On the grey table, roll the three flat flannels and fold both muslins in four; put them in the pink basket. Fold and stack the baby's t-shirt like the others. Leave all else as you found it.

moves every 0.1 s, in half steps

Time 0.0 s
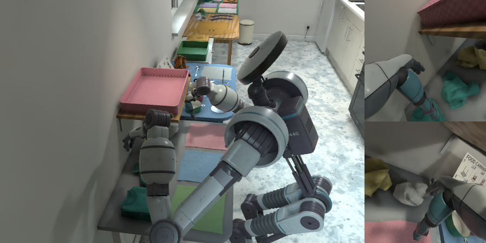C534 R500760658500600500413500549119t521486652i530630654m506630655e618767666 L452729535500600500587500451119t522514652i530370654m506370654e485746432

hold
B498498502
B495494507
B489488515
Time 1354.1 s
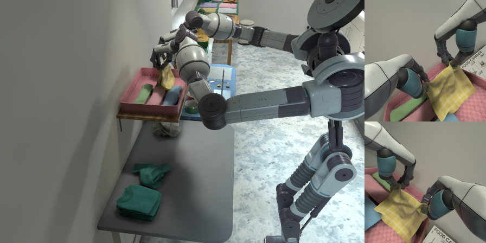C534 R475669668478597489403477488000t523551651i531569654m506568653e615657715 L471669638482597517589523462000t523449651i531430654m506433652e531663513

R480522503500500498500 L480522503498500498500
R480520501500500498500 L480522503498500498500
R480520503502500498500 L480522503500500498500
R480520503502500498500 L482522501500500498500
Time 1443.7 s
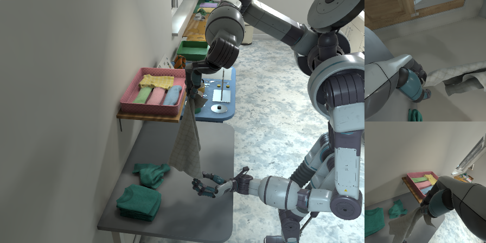C534 R509647522486599505458489590000t521549654i530564655m506561653e556580603 L517753515410466529532495594026t522465653i530419654m506418654e669750476

L496486500
hold
L498498500
hold
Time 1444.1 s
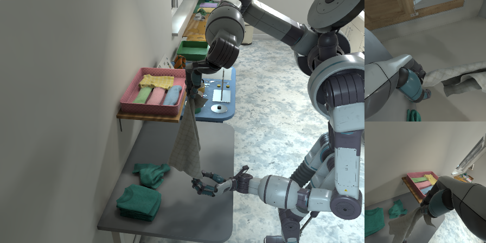C534 R509647522486599505458489590000t521549654i530564655m506561653e556580603 L516751515411466529532495594026t522465653i530419654m506418654e669751476

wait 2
Lt500497500i500501500m500502500
Lt500495500i500504500m500505500
Lt500495500
Lt500495500i500504500m500505500
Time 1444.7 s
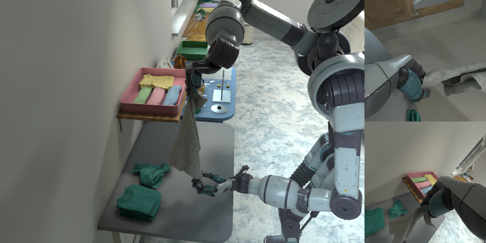C534 R509647522486599505458489590000t521549654i530564655m506561653e556580603 L516751515411466529532495594018t522461653i530422654m506423654e669751476

Lt500495500i500504500m500505500
Lt500495500i500504500m500505500
Lt499495500i500504500m500505500
Lt499495500i500504500m500505500
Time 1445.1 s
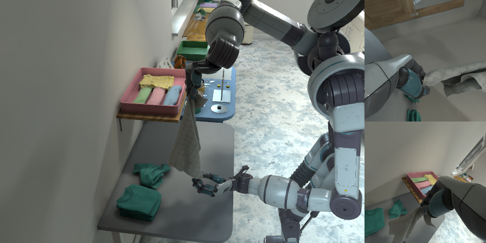C534 R509647522486599505458489590000t521549654i530564655m506561653e556580603 L516751515411466529532495594007t522455653i530427654m506429654e669751476

Lt500495500i500504500m500505500
Lt500495500i500505500m500505500
Lt500495500i500505500m500505500
Lt500495500i500505500m500505500
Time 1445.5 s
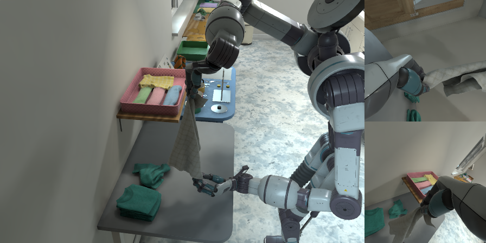C534 R509647522486599505458489590000t521549654i530564655m506561653e556580603 L516751515411466529532495594000t521450654i530432655m506435655e669751476

Lt500494500i500506500m500505500
Lt500497499i500507499
Lt501487496i500509497m501505498
Lt502474490i499517493m501508495
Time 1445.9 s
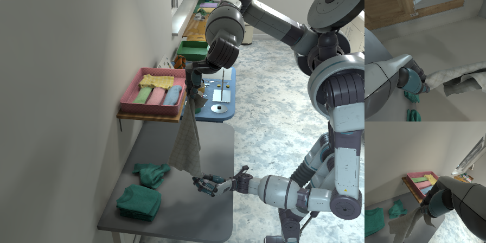C534 R509647522486599505458489590000t521549654i530564655m506561653e556580603 L516751515411466529532495594000t521452655i530435656m506438655e669751476

Lt504463485i498523490m501512494
Lt504462483i498524489m501512493
Lt505463484m501511494
hold
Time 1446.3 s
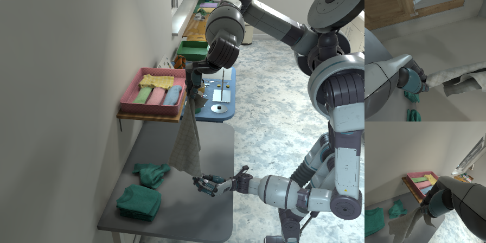C534 R509647522486599505458489590000t521549654i530564655m506561653e556580603 L516751515411466529533495594000t519448654i530437655m505438655e669751476

Lt506464484
hold
hold
hold
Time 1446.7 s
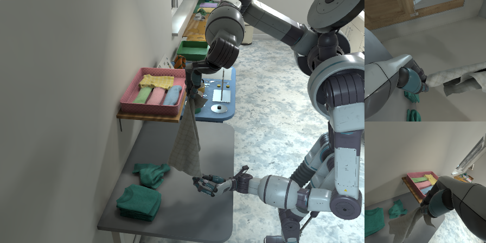C534 R509647522486599505458489590000t521549654i530564655m506561653e556580603 L516751515411466529533495594000t519448654i530437655m504439655e669751476

hold
hold
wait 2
L500500498498500500500
R502502506 L499496492492502499500
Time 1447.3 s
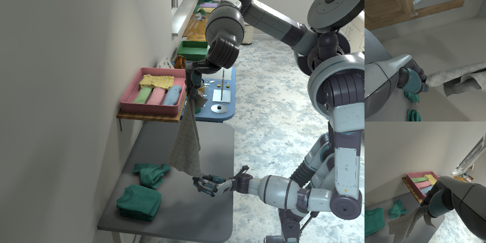C534 R509647522486599505458489590000t521549654i530564655m506561653e556580603 L516751515411466529533496594000t519448654i530437655m504439655e669751476

R503506512 L497492482484504499500
R503508516 L496490476480504497500
R503510518500498500500 L496490474480504497500
R505510518 L498488476480506497500
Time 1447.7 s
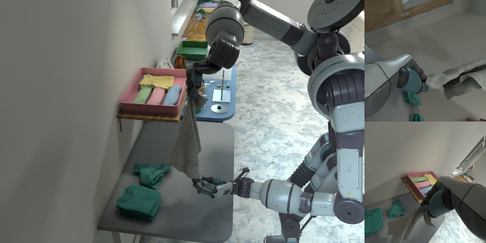C534 R510649525486599505457489590000t521549654i530564655m506561653e556580606 L515750511411472536535508593000t518448654i530437655m503438655e670749469

R507510520e503494520 L496486476480506497500
R505508520500498500500e507486518 L498486476478506498500
R507508522498496500500e514476523 L498484472478506498500
R508510526e512480525 L500482470478506498500
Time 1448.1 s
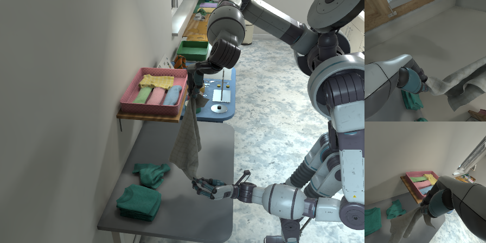C534 R511651530486599504455490589000t521549654i530564655m506561653e557578610 L515747506412480544540521589000t518448654i530437655m503438655e670745460

R510508525498498500500e516474525 L500480470478504498500
R508512528498498500500e514478523 L500484472476506496500
R508510526498496502500e516476525 L500480472476506496500
R508508526e518474523 L498478470476506498500
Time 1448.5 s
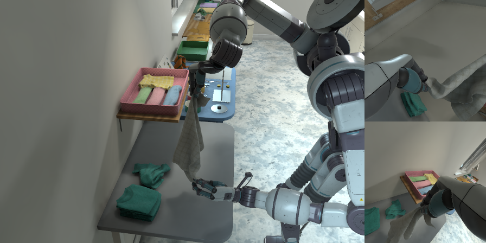C534 R513653535484599503453490588000t521549654i530564655m506561653e560574615 L515744500414491550544535583000t518447654i530437655m503438655e672741450

R508508528498496500500e516478523 L500478470478506498500
R510512527e510488527 L500482472478506498500
R508512528498496500500 L500480472476506498500
R508510526 L498478472476504498500e503466452
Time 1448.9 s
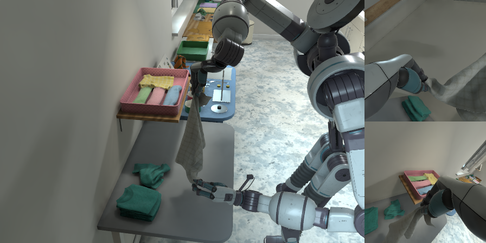C534 R514655541484599501451491587000t521549654i530564655m506561653e563570621 L515740495416501554548547574000t517447654i530437655m503437656e672735440

R510516525500498500500 L500480472476504496500
R512518523498498500500 L500476474478504496500
R514520523498496500500 L500476474478506496500
R514520523 L500474476478506498500
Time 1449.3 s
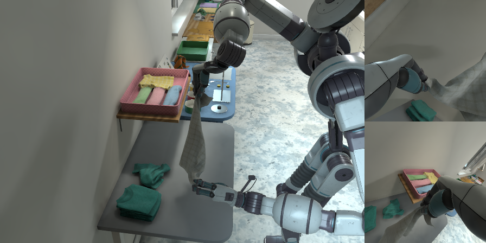C534 R517659545484599500449492586000t521549654i530564655m506561653e563571626 L515736489418512556552557564000t517446653i530437655m503437656e673728431

R514520523498498502500 L500474478478506498500
R515524521498498500500 L500474478478506498500
R515524519498496500500 L500472476476506498500
R515524519 L500472478476506498500
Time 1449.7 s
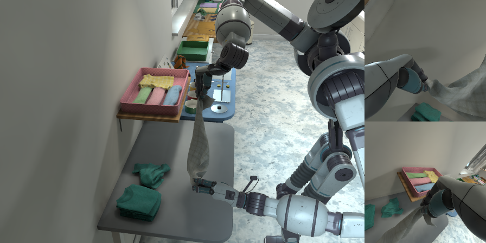C534 R520664549483599498447493585000t521549654i530564655m506561653e563573631 L515731485421523556555566551000t517446653i530437655m503437656e674722423

R515524521498498500500 L500472478478506498500
R515524521498498500500 L500474478478506496500e506468470
R515524521498496500500 L500472478478504498500e506470474
R515522521 L503472480478504498500e508472475
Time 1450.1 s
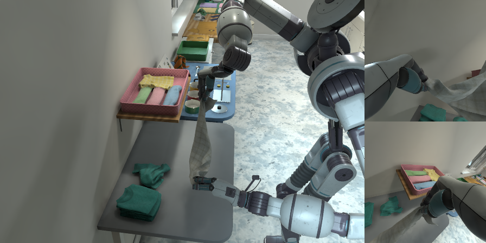C534 R523668553483598496446494584000t521549654i530564655m506561653e563575636 L516726480423534554559572538000t516446653i530437655m503436656e676715417

R515522519498498500500 L503472480478506498500e509474479
R515526519498498500500 L503474480476506496500e511482487
R515526517498498500500e503506518 L501470480478504498500e514488493
R515530515498498500500 L505470484478504498500e509478485
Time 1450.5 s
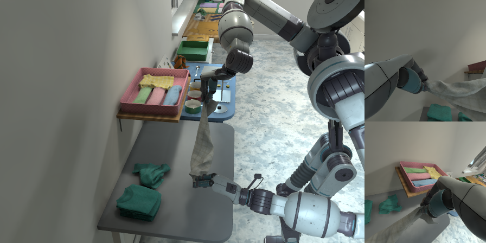C534 R526674557483598495444495583000t521550654i530564655m506561653e563577640 L516721476426544551562575524000t516445653i530437655m503435656e677711414

R515528511498498500500 L507466485480504497500e502456466
R515530511498498500500 L509466487480506497500e488422439
R513534509498498500500 L509468489480506495500e475394422
R511532507498498500500 L507464491480504497500e469384422
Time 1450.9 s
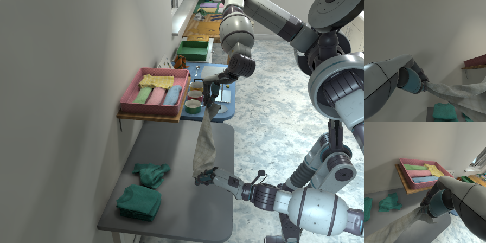C534 R529680559482598493443496582000t521550654i530564655m506561653e563579642 L518714474429553547564576510000t516446653i530437655m503436656e676696403

R513534507496498498500 L508466493480504497500e469386432
R513534509496498498500 L510466493480504497500e472390444
R513530509498498500500e489532517 L510462493480504497500
R515532509498498500500e487540517 L510464493480504497500
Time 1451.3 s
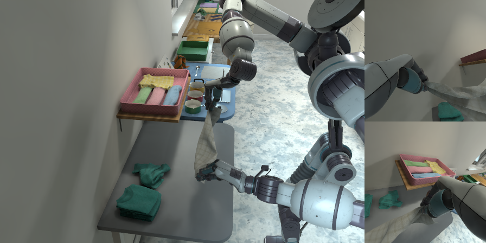C534 R532687560483598491442498581000t521550654i530564655m506561653e561584644 L520707471431561540565576497000t516446653i530437655m503435656e670675392

R515536509498498500500 L510468493480506495500i498521490
R511532507496498500500 L510466493482506495500
R513534507 L510466493482506497500e497430484
R513534509498498500500 L513468491482504497500e505444492
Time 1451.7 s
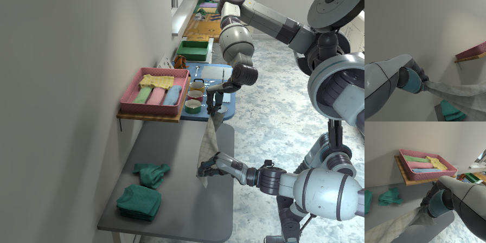C534 R534694562483598488441499581000t521550654i530564655m506561653e559590647 L522701470435568534567573484000t517445653i532438655m503435656e667657386

R515530507498498500500 L511468489482502497500e506448494
R508516503 L508476495488502499500
hold
R498502500
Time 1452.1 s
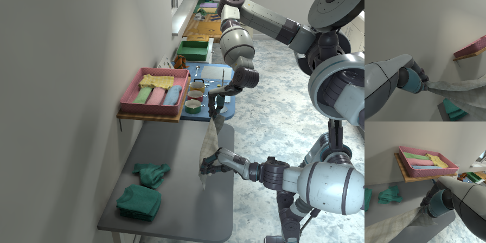C534 R536697563483598487440500580000t521550654i530564655m506561653e558593648 L524697469435570530567571477000t517444653i532438655m503435656e668650385

hold
hold
hold
hold
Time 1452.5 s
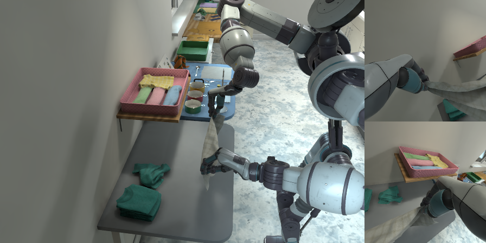C534 R536697563483598488440500580000t521550654i530564655m506561653e558593648 L524697469435570530567571478000t517444653i532438655m503435656e668650385

R502500500 L502500500
hold
R500500500
hold
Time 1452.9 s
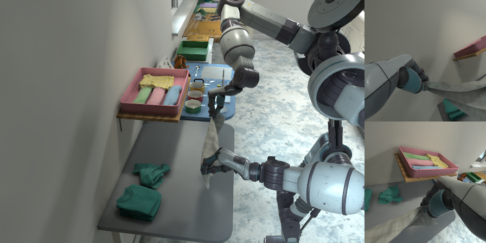C534 R536697563483598488440500580000t521550654i530564655m506561653e558593648 L524697469435570530567571478000t517444653i532438655m503435656e669650385

hold
hold
hold
hold
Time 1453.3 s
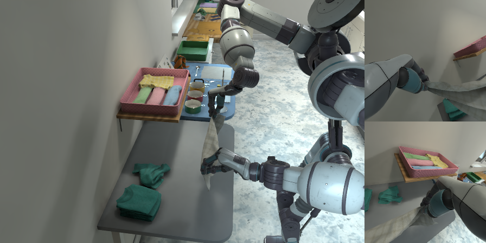C534 R536697563483598488440500580000t521550654i530564655m506561653e558593648 L524697469435570530567571478000t517444653i532438655m503435656e669650385

hold
hold
hold
hold
hold
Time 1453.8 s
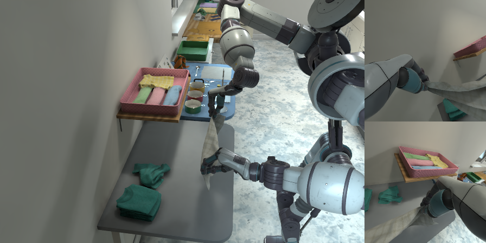C534 R536697563483598488440500580000t521550654i530564655m506561653e558593648 L524697469435570530567571478000t517444653i532438655m503435656e669650385

hold
hold
R516510503500496496500 L516510501502510494500
R532522506497494490500 L532520502503518488500
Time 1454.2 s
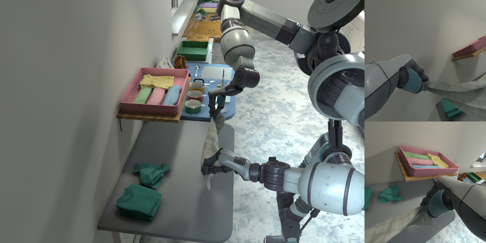C534 R538698563485598487439501579000t521550654i530564655m506561653e558593648 L526698469438572533568569476000t517444653i532438655m503435656e670650386

R543528507497492486500 L542526501503522484500
R545526507497494486500e501512512 L542524503503524484500
R543526507499494486500 L540526503505524484500
R540528505499494486500 L538528501505524484500e525538514
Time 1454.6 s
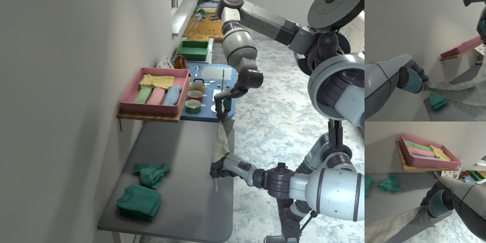C534 R547704564495599485436508576000t521550654i530564655m506561654e558596651 L535704470452577543570563467000t517444653i532438655m503435656e677655388

R538528503497492486500 L538526501505524484500e525542514
R538526503497492488500 L538526499503522484500e521540515
R538524503497494490500 L538524499503520486500e521544517
R538526501497496490500 L538526497503516488500e523548520
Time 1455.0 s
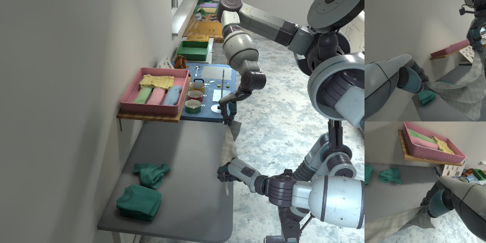C534 R556709565503599483433515573000t521550654i530564655m506561654e558600654 L543709470467579551570557457000t516444653i532438655m503435656e682663391

R536524498495494492500 L534524494503514492500e528552522
R536524496495494492500 L534526494501514492500e524550524
R534520496498494494500 L534520494501514492500
R538528495497496492500 L536526494501514490500
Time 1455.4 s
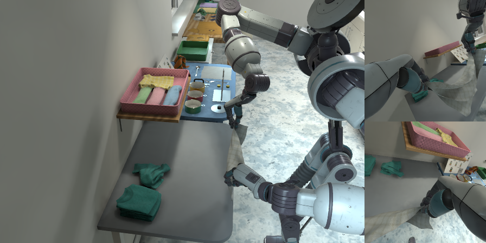C534 R563714564509598481431520570000t520550654i530564655m506561654e557605654 L551714469476580554569554452000t516444653i532438655m502434657e687673396

R534522496496494494500 L532522494503514492500
R532524496495494492500 L534524494503514490500
R530528498497494492500e496520498 L528528496501514492500t509469486
R524530498498496494500e494520496 L524530494501514492500
